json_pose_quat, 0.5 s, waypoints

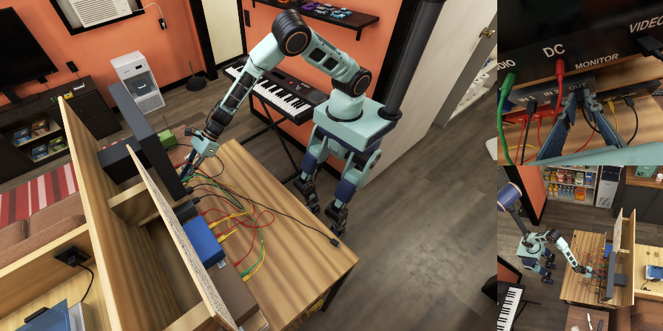R 713 -190 186, 77 -1 -64, -1 -100 0, 19. Base. Camera 800 487 889, -32 -58 -74, -80 59 -11
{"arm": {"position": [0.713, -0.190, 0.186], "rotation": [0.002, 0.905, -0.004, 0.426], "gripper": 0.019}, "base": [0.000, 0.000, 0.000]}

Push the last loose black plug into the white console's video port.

{"arm": {"position": [0.712, -0.189, 0.186], "rotation": [0.005, 0.906, -0.003, 0.423], "gripper": 0.029}}
